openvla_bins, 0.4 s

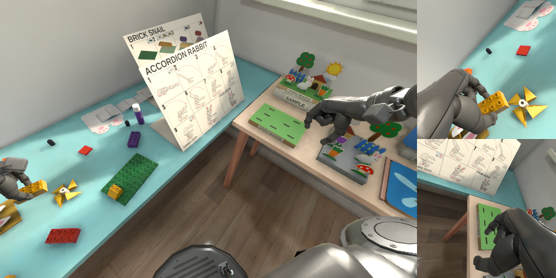R 295 -19 463, -6 62 78, -39 -74 56, 28, tips 15 17 124, 15 76 125, 6 44 74, -10 40 66, -21 39 60. L -473 131 441, -6 62 78, 59 65 -48, 15, tips 15 -26 124, 16 -67 125, 6 -45 63, -10 -43 56, -22 -42 51. Base. Camera 1268, 6 -62 -78

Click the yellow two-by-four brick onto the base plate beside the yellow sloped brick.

128 128 128 128 128 128 75 128 128 128 128 128 128 128 128 128 128 128 128 128 128 128 203 111 143 130 103 97 0 128 128 128 128 128 128 128 128 128 128 128 128 128 128 128 128 128 128
